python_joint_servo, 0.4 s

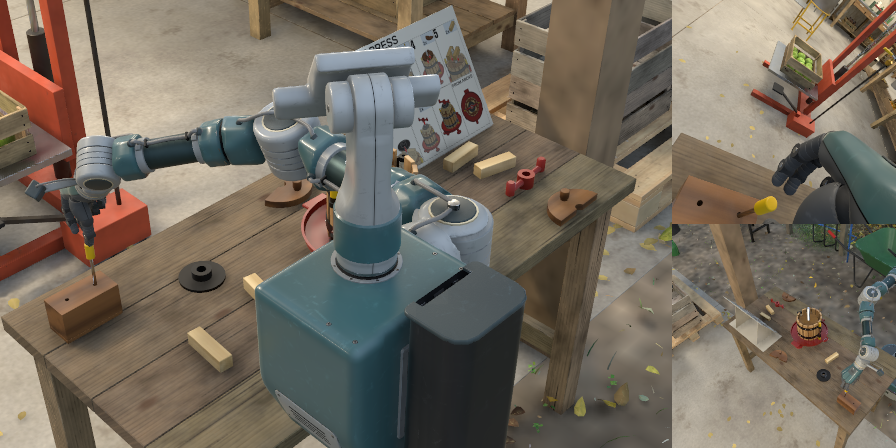R joints 90 10 -108 50 67 -56 66, 761 -29 200, 0 0 -100, 98 -21 0, 30, tips 15 25 124, 24 69 125, 7 69 126, -10 40 66, -21 39 60. Torso joints 701. Base. Camera -553 642 1258, 57 -56 -59, -70 -71 0
arm.servo_j([1.563, 0.167, -1.889, 0.878, 1.165, -0.973, 1.160])
arm.gripper.move(0.030)
arm.move_thumb(0.015, 0.025, 0.124)
arm.move_index(0.024, 0.069, 0.125)
arm.move_middle(0.007, 0.069, 0.126)
arm.move_ring(-0.010, 0.040, 0.066)
arm.move_little(-0.021, 0.039, 0.060)
torso.move(0.701)
base.move(0.000, 0.000, 0.000)

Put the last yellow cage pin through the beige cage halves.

arm.servo_j([1.547, 0.160, -1.884, 0.837, 1.171, -0.955, 1.131])
arm.move_thumb(0.015, 0.024, 0.124)
arm.move_little(-0.021, 0.040, 0.060)
